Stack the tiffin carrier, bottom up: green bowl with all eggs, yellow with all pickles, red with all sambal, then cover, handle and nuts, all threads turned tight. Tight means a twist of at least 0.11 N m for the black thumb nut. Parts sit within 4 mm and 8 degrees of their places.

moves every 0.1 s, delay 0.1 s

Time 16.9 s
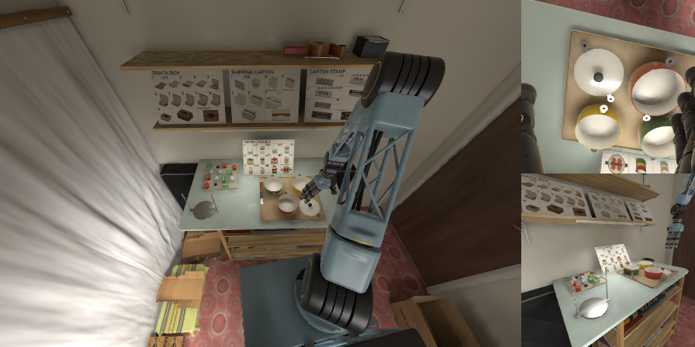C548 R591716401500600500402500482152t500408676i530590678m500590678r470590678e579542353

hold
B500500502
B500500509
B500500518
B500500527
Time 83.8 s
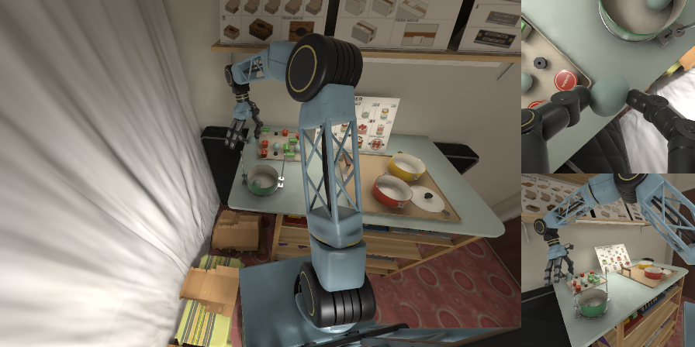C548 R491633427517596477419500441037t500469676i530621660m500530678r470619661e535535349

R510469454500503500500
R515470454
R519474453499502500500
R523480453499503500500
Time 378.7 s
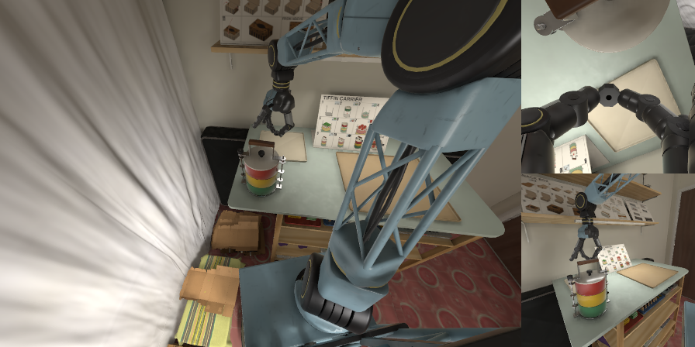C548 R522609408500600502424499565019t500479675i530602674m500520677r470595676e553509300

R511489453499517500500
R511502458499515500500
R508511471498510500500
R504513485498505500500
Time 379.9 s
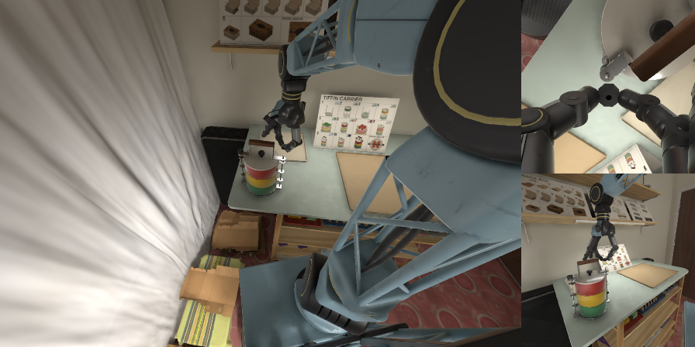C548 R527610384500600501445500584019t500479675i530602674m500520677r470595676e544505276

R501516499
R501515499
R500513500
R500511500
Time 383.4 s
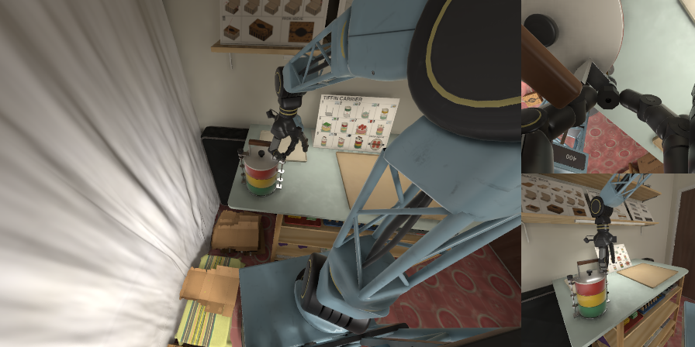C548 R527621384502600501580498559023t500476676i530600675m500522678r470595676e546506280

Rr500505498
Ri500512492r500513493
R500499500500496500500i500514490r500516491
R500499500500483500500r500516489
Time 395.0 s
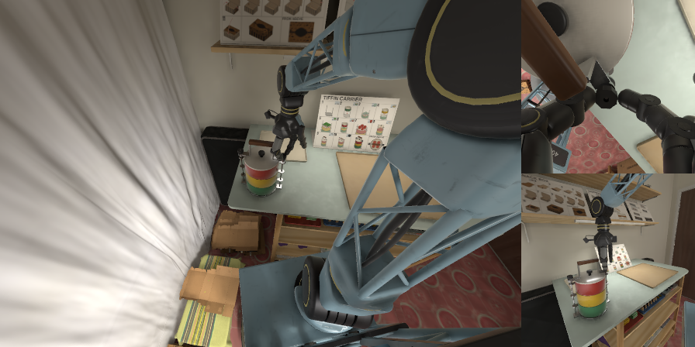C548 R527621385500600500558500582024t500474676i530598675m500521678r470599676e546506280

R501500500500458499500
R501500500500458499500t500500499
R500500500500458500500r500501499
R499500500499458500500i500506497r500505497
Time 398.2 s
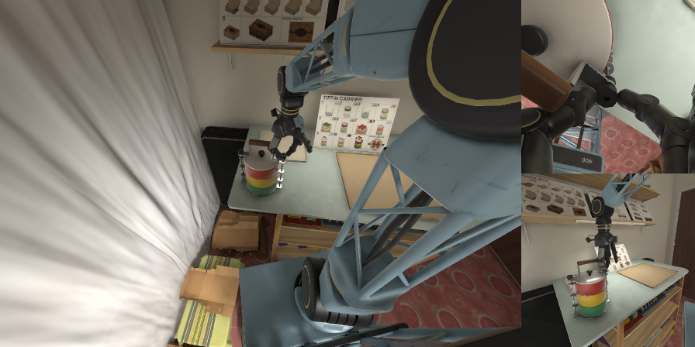C548 R528621384500600500588500547021t500476676i530602674m500520677r470606671e546506280

R500500502499474501500
R500500501500463500500t500499500i500496502m500501500r500501500
R500500500501458500500t500499500m500502500
R500499500500458500500t500499500i500501500m500503500r500503498
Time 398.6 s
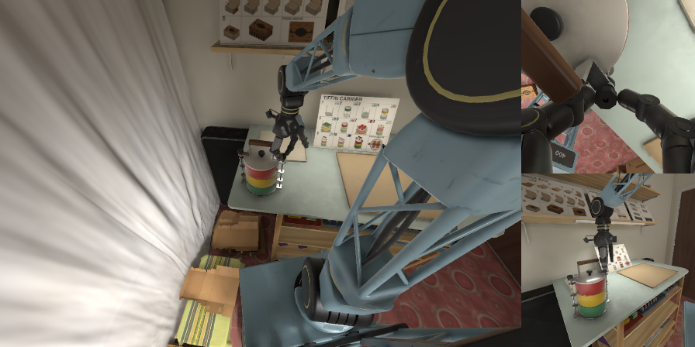C548 R527621385500600500568500573023t500474676i530602674m500520678r470608670e546506280

R501500500500458500500t500499500
R500500500500458500500
R500500500500458500500i500504498
R500500500500458500500i500508495r500504497
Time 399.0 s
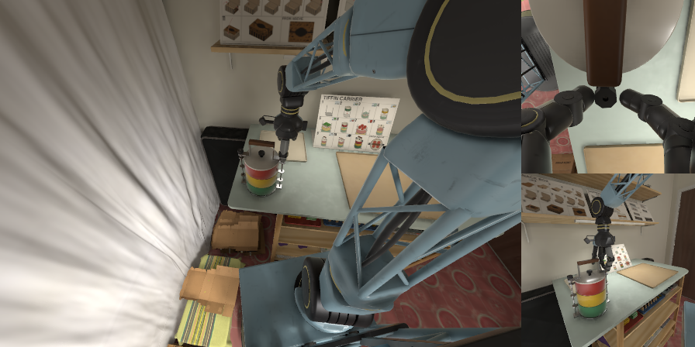C548 R527621385500600500514500599027t500473676i530603673m500523678r470610669e546506280

R500500500500459500500i500513491m500501500r500506495
R500499499500459500500r500509493
R499500500500461500500i500510492r500509493
R499500501500475500500i500506495r500509493
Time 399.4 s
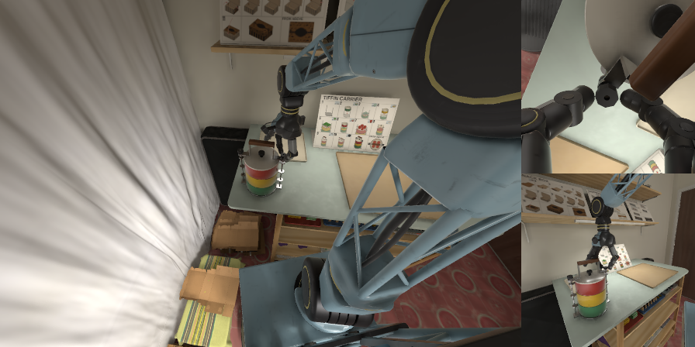C548 R527621385500600500455500589028t500473676i530614666m500524678r470613667e546506280

R500500500500490500500i500505496
Ri500509492r500505496
Ri500508493
R500500500500502500500t500502500m500499501r500503497
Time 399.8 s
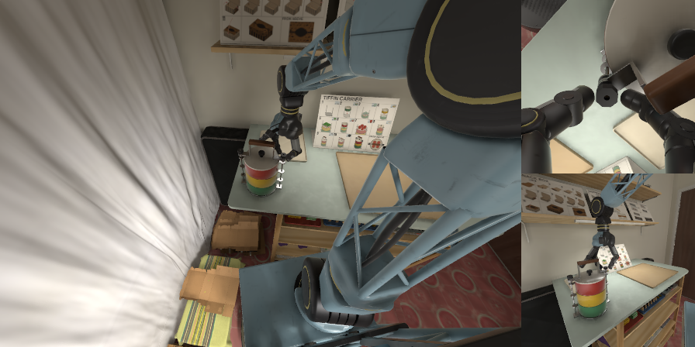C548 R527621385500600500436500577028t500473676i530619662m500524678r470622660e546506280

R500500500500505500500t500506500m500496501
R500501499500511500500m500495500
R500501499500523500500t500501499m500498499
R500500500500535500500t500503499i500501499m500496498r500498501
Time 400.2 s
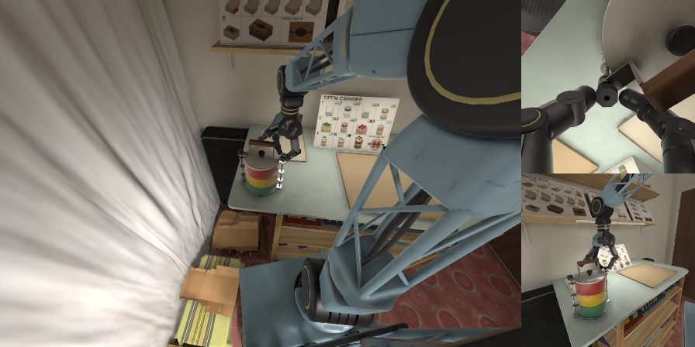C548 R527621385500600500442500582022t500476676i530623659m500521679r470624657e546506280

R500500500499541500500t500505498i500497502m500491497r500493506
R500500500500542500500t500507497i500493506m500489496r500493506
R500500500500543500500i500492507r500492506
R500499500500543500500t500508498i500494505m500490497r500492506
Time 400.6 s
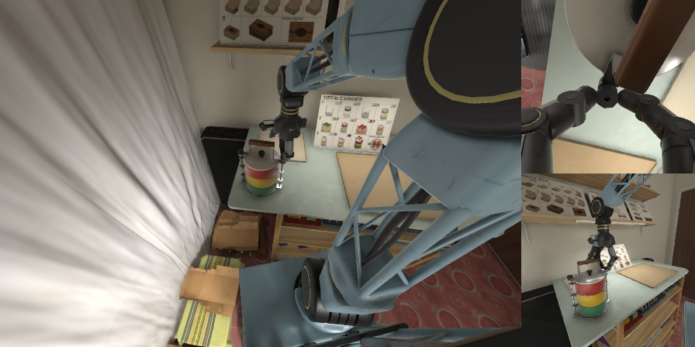C548 R527621384500600500493500600020t500476676i530617664m500520677r470619661e546506280

R500500500500543500500t500508498i500495504r500492506
R500499500500543500500i500496503r500492505
R500499500500543500500i500496502r500492505
R500500501500542500500r500492505
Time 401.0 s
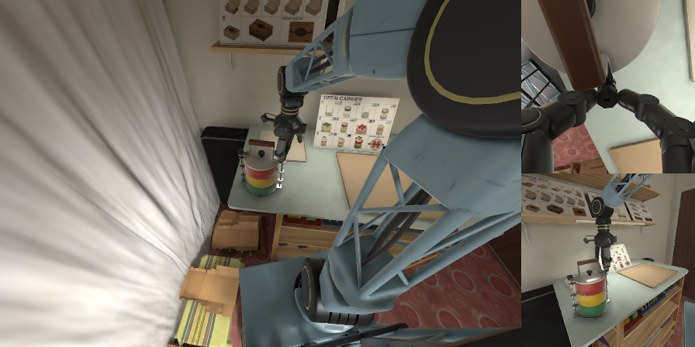C548 R527621384500600500559500581020t500477676i530610669m500520678r470608669e546506280

R500500500500539500500i500498501r500492505
R500500501500525500500i500494503r500492504
Ri500493504
hold
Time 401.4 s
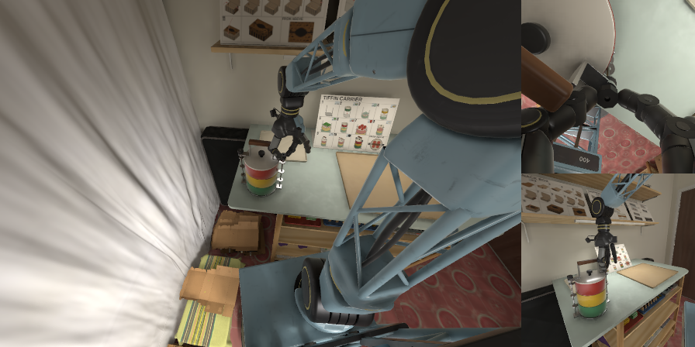C548 R527621384500600499588501547020t500477676i530606671m500520678r470600674e546506280

Ri500495503r500497501
Rt500506498i500497501m500492497r500498501
R501499501501496499500t500502499i500501500m500497499r500500501
R501499501501489499500t500499500i500503498m500501500r500502499
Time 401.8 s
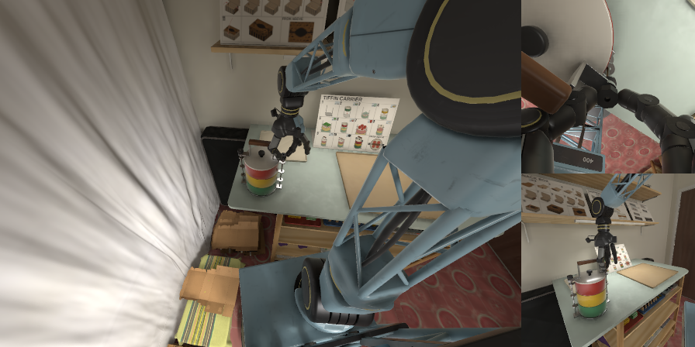C548 R527621384500600499589501546020t500477676i530599675m500520678r470596676e546506281

R501499501501476500500r500501499
R501500501500465500500t500499500m500501500
R501500500500459500500m500502500
R500500500500458500500t500498500m500503500
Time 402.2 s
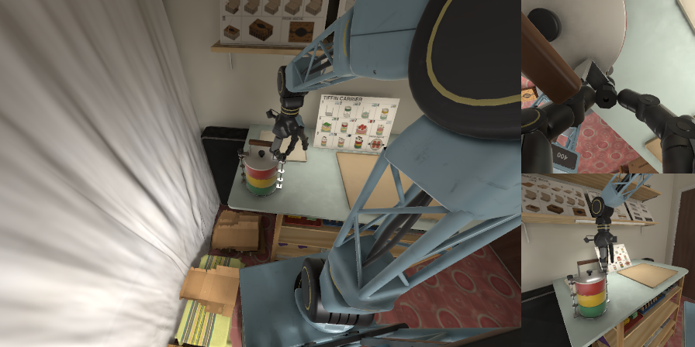C548 R527621385500600501571499571023t500474676i530602673m500521678r470597675e546506280

R501500500500458500500
R500500500499458499500t500499499
R500500499499458499500i500502499m500501500r500502499
R499500499500458500500t500501500i500512493m500501500r500513493
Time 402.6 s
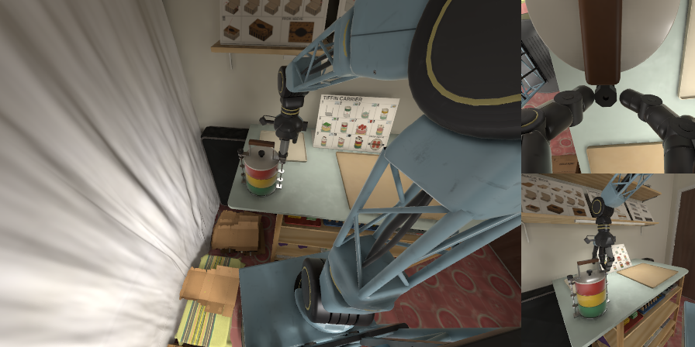C548 R527621385501600500510500600028t500472676i530602673m500523678r470597675e546506280

R500500500500458500500i500516490m500501500r500517490
R500500500500458500500i500515489r500516490
R499500500499459500500i500510492r500514490
R499499499500472500500i500507494r500510492
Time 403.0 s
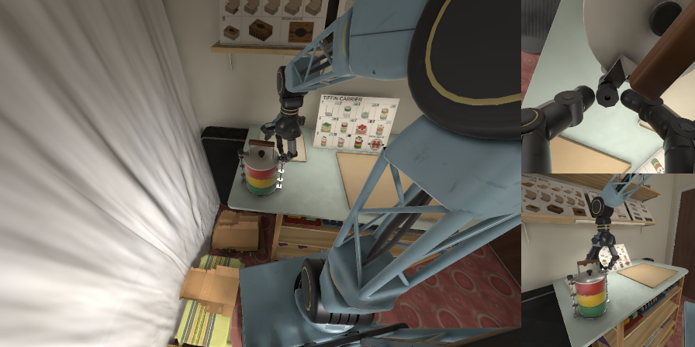C548 R527621385500600501458500591028t500473676i530616664m500524678r470612666e546506280

R500499500500488500500i500505495r500508494
R501500500i500503497r500505496
Ri500502498
Rr500501499
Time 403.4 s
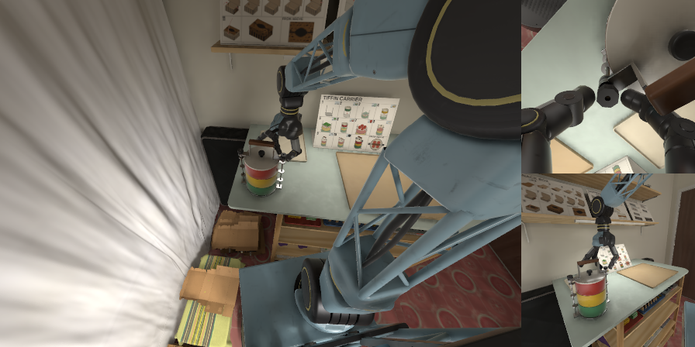C548 R527621385500600500436500577028t500473676i530623658m500524678r470624658e546506280

hold
R500500500500502500500t500503500m500498500
R500500501500506500500t500505500m500495500
R499500501500514500500t500505500
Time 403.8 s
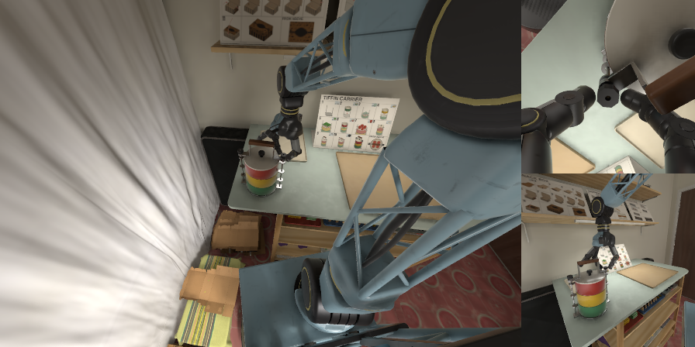C548 R527621385500600500438500578026t500474676i530624657m500524678r470624657e546506280

R499500501500528500500t500501500m500499500
R500500500500539500500t500503499i500498502m500497499r500498502
R500501500500543500500t500506497i500494505m500493497r500494505
R500500500500543500500t500508497i500493506m500490496r500493506
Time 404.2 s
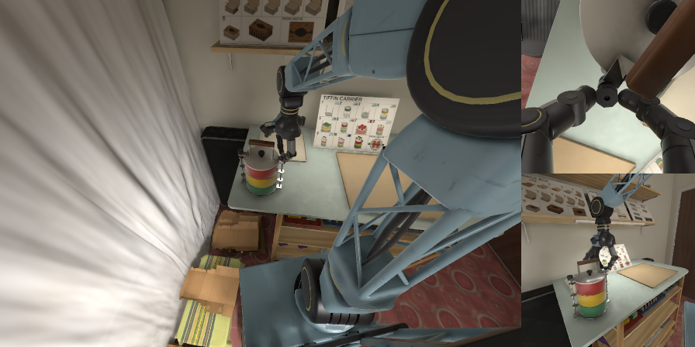C548 R527621385500600500476500597022t500476676i530624658m500521678r470624658e546506280

R500500501500543500500i500492506r500492506
R500500501501543500500t500508498i500492506m500490497r500492506
R500500501501543500500i500492506r500492506
R500499501500543500500i500492505r500492505
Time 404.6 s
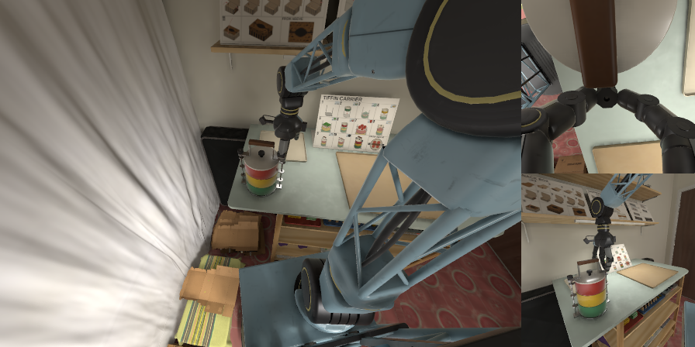C548 R527621385500600500537500593020t500476676i530614665m500519677r470614665e546506281

R500500501500543500500t500509497i500492505r500492505
R500500501501543500500i500492505r500492505
R500499501501534500500i500492505r500492505
R500500501500517500500i500492504r500492505
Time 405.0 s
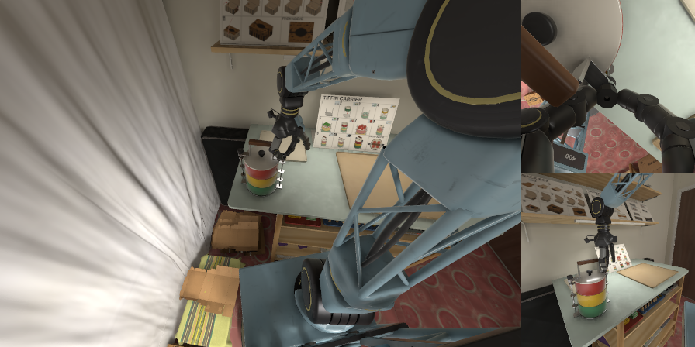C548 R527621384500600500584500554020t500476676i530605671m500519677r470605671e546506280

Ri500492504r500493503
R500499501500500500500
hold
Ri500498501r500498501
R500500502501497500500t500504499i500499500m500495499r500499500
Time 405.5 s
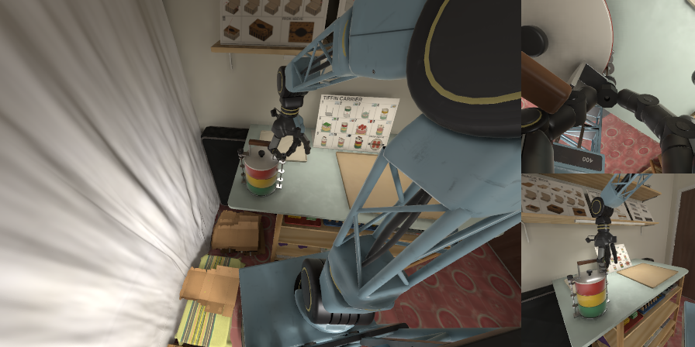C548 R527621384500600500589500546020t500477676i530596676m500519677r470596675e546506280

R501500502501493501500t500501500i500501499m500499500r500501500
R501500501501484501500t500499500m500501500r500501500
R501500501500471500500
R500500501500461499500t500499500i500501500m500502500
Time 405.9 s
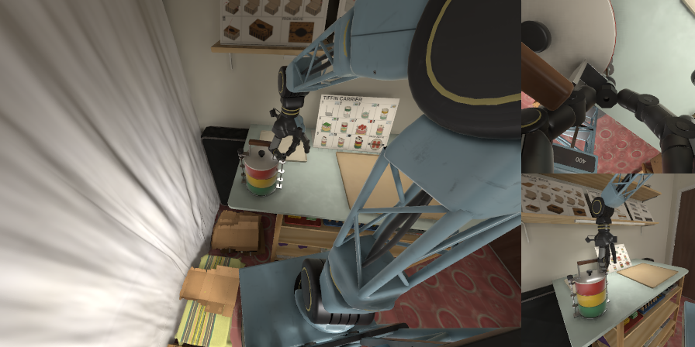C548 R527621385499600501580500560022t500475676i530596675m500520678r470597675e546506280

R500500501500457500500
R500500500500457500500t500499499m500503500
R501500500500458500500t500499499m500502500
R500500500500458500500
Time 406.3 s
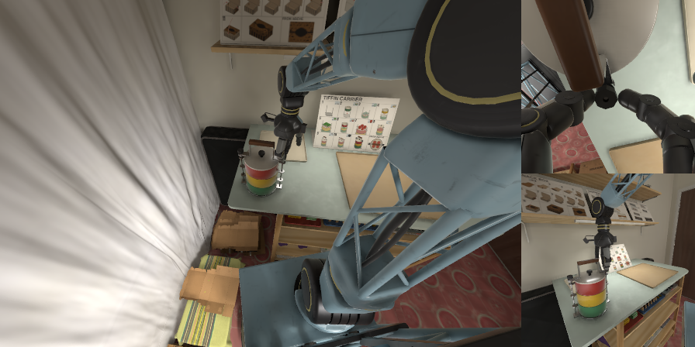C548 R527621385500600500539500592026t500473677i530597675m500522678r470596676e546506280

R500500500500458500500
R500500500500458500500i500505498m500501500r500505497
R500500500500458500500i500515491r500516491
R499500500500458500500t500501500i500515491r500516490
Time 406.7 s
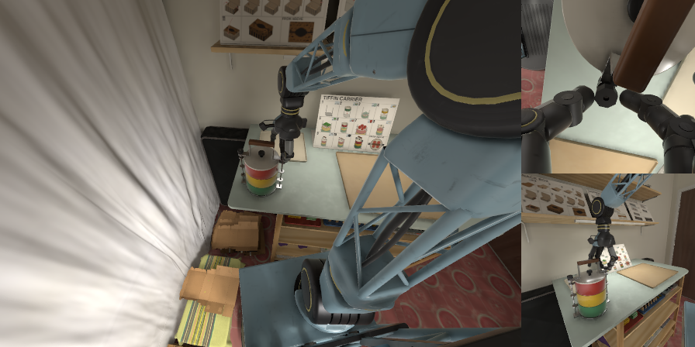C548 R527621385499600500472499596028t500472676i530600674m500523678r470599674e546506280

R499500499500465499500i500515490m500501500r500515490
R500499499500480499500i500512492r500512491
R500499500500494500500i500510492r500510493
R501500501i500507494r500507494
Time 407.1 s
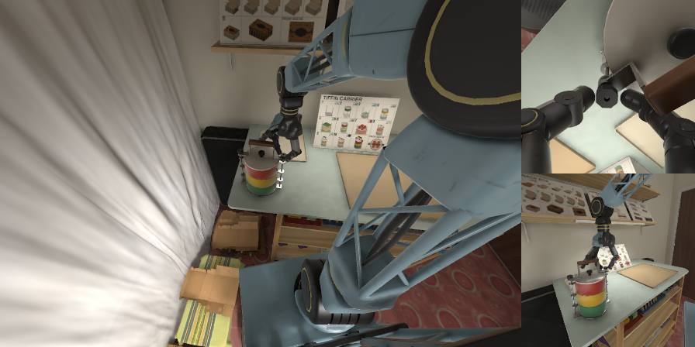C548 R527621385500600500436500577028t500473676i530617663m500524678r470616664e546506280

Rr500504497
R500500500500502500500t500502500i500505495m500498500r500503497
R500500500500506500500t500504500m500495500r500502498
R500501500500514500500t500504500i500505495
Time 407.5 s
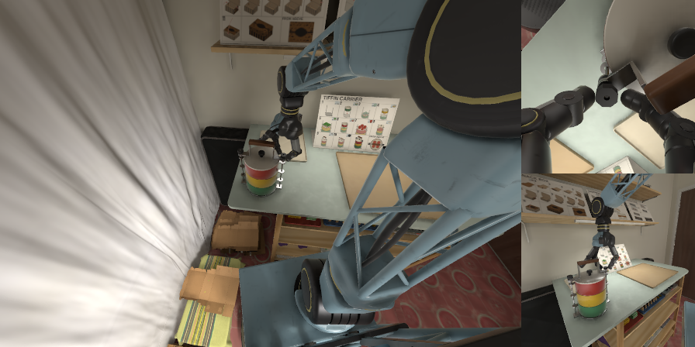C548 R527621385500600500438500578026t500474676i530620661m500524678r470624657e546506280

R501501501500528500500t500499500m500499500
R500500500500539500500t500502499i500504496m500497499r500503497
R500500500500543500500t500505498i500501499m500493497r500500499
R500500500500543500500t500508497i500497503m500490496r500496503
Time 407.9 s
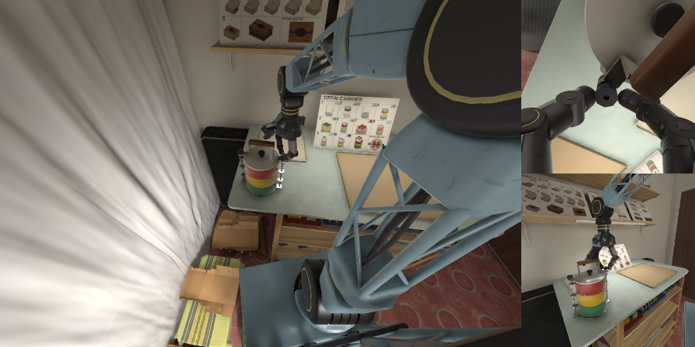C548 R527621385500600500469500595023t500474676i530619662m500521678r470620661e546506280

R500500500500543500500i500494504r500494505
R499500500500543500500t500508498i500494504m500491497r500495504
R499499501500543500500i500493505r500497502
R499499501500543500500i500492505r500497502
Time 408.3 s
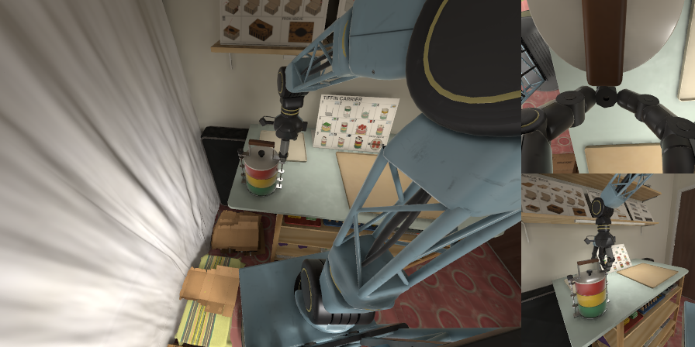C548 R528621385500600500537500593021t500475675i530612667m500519677r470612668e546506281

R499499501501543500500i500492505
R499500501501543500500r500497502
R500500501501534501500i500495503
R500500502500517501500
